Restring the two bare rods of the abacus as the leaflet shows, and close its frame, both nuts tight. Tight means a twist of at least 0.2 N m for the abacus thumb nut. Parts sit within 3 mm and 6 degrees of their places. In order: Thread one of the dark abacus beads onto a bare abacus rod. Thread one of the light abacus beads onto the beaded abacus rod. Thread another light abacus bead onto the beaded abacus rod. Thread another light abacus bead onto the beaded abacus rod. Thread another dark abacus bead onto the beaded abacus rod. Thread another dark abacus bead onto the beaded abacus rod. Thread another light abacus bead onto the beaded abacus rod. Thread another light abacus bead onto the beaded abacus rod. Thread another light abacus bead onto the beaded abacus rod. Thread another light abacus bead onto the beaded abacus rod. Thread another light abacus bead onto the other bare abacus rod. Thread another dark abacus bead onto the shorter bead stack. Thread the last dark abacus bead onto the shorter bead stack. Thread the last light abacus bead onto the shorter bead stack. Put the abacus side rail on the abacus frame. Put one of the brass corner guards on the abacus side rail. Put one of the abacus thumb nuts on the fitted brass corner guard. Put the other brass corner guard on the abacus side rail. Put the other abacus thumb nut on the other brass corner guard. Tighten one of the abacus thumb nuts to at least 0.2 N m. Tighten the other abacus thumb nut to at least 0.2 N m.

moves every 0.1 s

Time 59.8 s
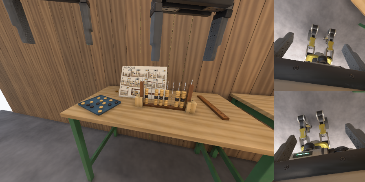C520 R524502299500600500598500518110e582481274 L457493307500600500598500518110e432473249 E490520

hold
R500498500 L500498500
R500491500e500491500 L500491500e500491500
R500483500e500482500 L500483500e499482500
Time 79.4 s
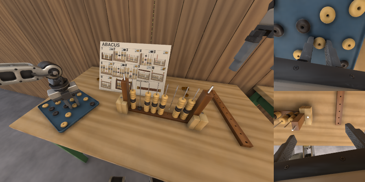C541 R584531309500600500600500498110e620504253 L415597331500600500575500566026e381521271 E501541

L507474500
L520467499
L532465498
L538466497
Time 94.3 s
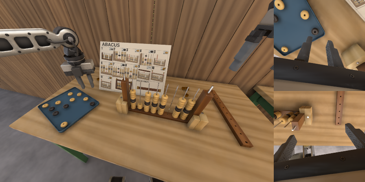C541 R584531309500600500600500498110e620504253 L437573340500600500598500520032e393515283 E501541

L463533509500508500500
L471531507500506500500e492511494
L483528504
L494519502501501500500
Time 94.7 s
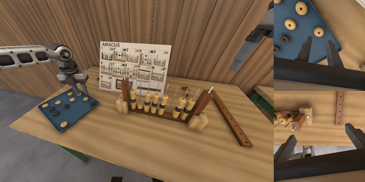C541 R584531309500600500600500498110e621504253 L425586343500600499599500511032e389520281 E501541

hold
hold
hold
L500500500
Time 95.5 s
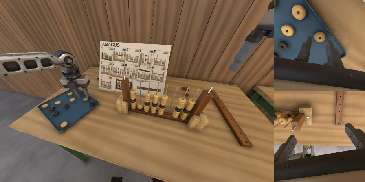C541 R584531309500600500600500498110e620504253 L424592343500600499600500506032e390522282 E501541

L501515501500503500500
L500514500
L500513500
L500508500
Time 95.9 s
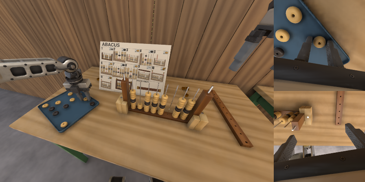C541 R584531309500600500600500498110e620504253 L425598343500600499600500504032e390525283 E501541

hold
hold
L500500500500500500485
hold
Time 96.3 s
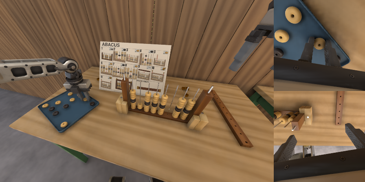C541 R584531309500600500600500498110e620504253 L425598343500600499600500504024e390525283 E501541

hold
hold
L500497500
L502485499500500500490
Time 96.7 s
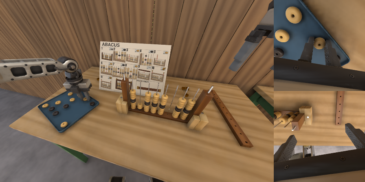C541 R584531309500600500600500498110e620504253 L425597343500600499600500504024e390525283 E501541

L507472498500499500500
L519464496500496500500
L531462493500493500500e508480504
L538462491500491500500
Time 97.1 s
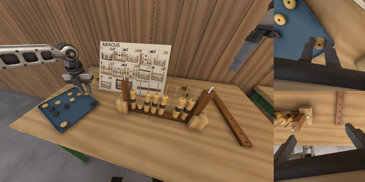C541 R584531309500600500600500498110e620504253 L434582341500600500599500512024e391519283 E501541

L540462490500490500500
L540464490500490500500
L540464491499491500500
L540464491499491500500
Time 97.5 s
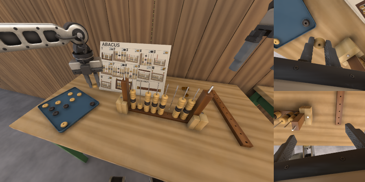C541 R584531309500600500600500498110e620504253 L452566337499600499597501526024e398511287 E501541

L540464490500490500500
L540463490500490500500e525476507
L540463491500491500500e527476506
L540464491500491499500e529478506
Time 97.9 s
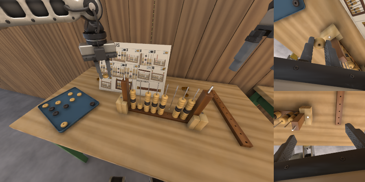C541 R584531309500600500600500498110e620504253 L469550333499600500592501539024e409501291 E501541

L541468490500490499500e531480505
L546477489500489500500e535483506
L550489488500488500500e538487507
L552498488500488500500e539491507
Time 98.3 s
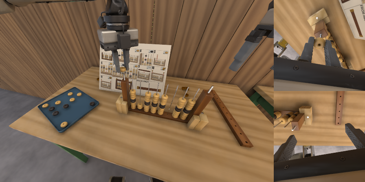C541 R584531309500600500600500498110e620504253 L489542328499600500584501555024e424494293 E501541

L549503488500488500500e537494506
L538507490500491499500e529497504
L526509494500494499500e519501503
L513506497
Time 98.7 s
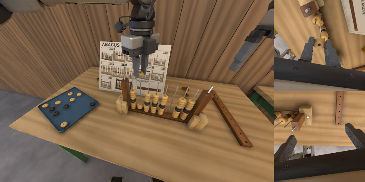C541 R584531309500600500600500498110e620504253 L504545324500600499577501564024e437492295 E501541

hold
L500500500
hold
L500501501
L499508501
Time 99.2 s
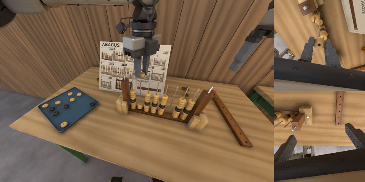C541 R584531309500600500600500498110e620504253 L504545324500600499577500564024e438493295 E501541

L499515501
L499517501
L499515501
L499516500
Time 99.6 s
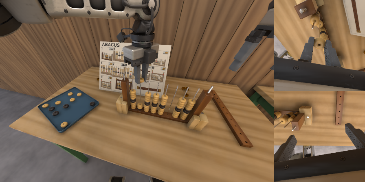C541 R584531309500600500600500498110e620504253 L504552324500600499577501564024e437495297 E501541

L500519500
L500520500
L500518500
L500511500
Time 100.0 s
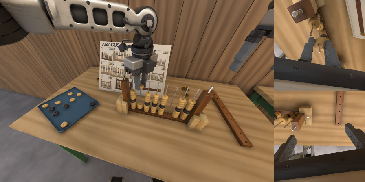C541 R584531309500600500600500498110e620504253 L504560324500600499577501564024e437499299 E501541

hold
hold
hold
L500500500500499500514
L500500500500499500512
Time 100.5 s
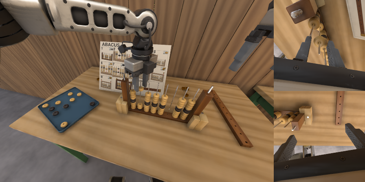C541 R584531309500600500600500498110e620504253 L504561324500600499576501565038e437499299 E501541

hold
hold
L500492500
L500479500
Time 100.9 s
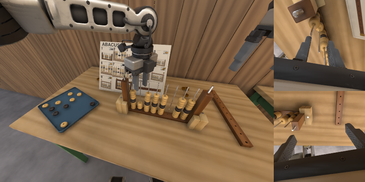C541 R584531309500600500600500498110e620504253 L504558324500600499576501565036e437499299 E501541

L497467501500499500496e500484492
L491459502500496500500
L481464503500492500500
L470478504500487500500
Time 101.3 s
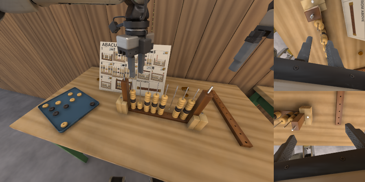C541 R584532309500600500600500498110e620504253 L498543325500600499570500571032e434492295 E501541

L463490505500483500500
L461497506500482500500
L461502506500483501500
L461507506500483501500e472501489
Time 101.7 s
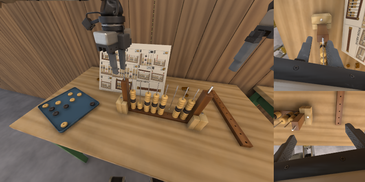C541 R584532309500600500600500498110e621504253 L481543328500600500549500587032e421492291 E501541

L462516506500482500500
L462527506500483500500
L462535506500483501500
L463536505500483501500
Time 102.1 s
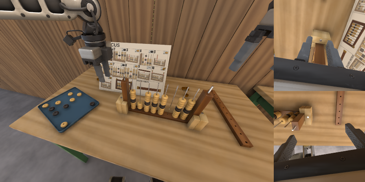C541 R584531309500600500600500498110e621504253 L465554330500600500525500597032e409496287 E501541

L464535505500484500500
L464536505500484500500e478514491
L464536506500484500500
L464536506500483500500
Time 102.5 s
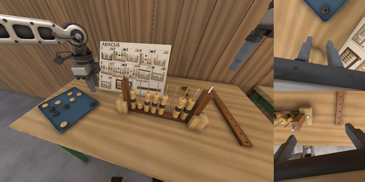C541 R584531309500600500600500498110e620504253 L449570333500600500501500600032e399502284 E501541

L465536505500484500500
L467536505501486501500
L475533504501489501500
L486528502500493500500e493517500
